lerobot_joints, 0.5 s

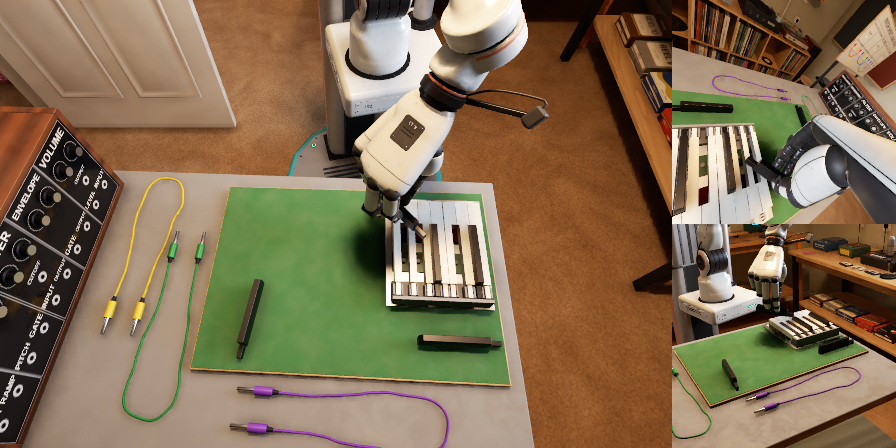R joints 1 3 113 -54 63 61, 571 -101 980, -8 5 -100, 49 -87 -8, 6, tips 21 53 176, 33 81 178, 9 80 178, -15 61 79, -31 60 72. Torso joints 455. Camera 894 -259 1545, -47 7 -88, 20 98 -3
{"j1.pos": 1.1, "j2.pos": 3.3, "j3.pos": 112.7, "j4.pos": -53.5, "j5.pos": 63.1, "j6.pos": 60.6, "grip.pos": 5, "thumb_x.pos": 21.4, "thumb_y.pos": 52.9, "thumb_z.pos": 176.3, "index_x.pos": 33.5, "index_y.pos": 80.9, "index_z.pos": 177.9, "middle_x.pos": 9.4, "middle_y.pos": 80.2, "middle_z.pos": 177.7, "ring_x.pos": -14.6, "ring_y.pos": 61.0, "ring_z.pos": 79.4, "little_x.pos": -31.3, "little_y.pos": 59.7, "little_z.pos": 72.0, "t1.pos": 455.1}

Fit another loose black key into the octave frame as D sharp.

{"j1.pos": -5.2, "j2.pos": 28.0, "j3.pos": 78.7, "j4.pos": -56.1, "j5.pos": 101.2, "j6.pos": 72.9, "grip.pos": 0, "thumb_x.pos": 22.6, "thumb_y.pos": 66.1, "thumb_z.pos": 172.1, "index_x.pos": 32.4, "index_y.pos": 74.9, "index_z.pos": 175.7, "middle_x.pos": 8.8, "middle_y.pos": 74.9, "middle_z.pos": 175.4, "ring_x.pos": -15.0, "ring_y.pos": 61.5, "ring_z.pos": 79.1, "little_x.pos": -30.6, "little_y.pos": 59.6, "little_z.pos": 71.9, "t1.pos": 455.0}
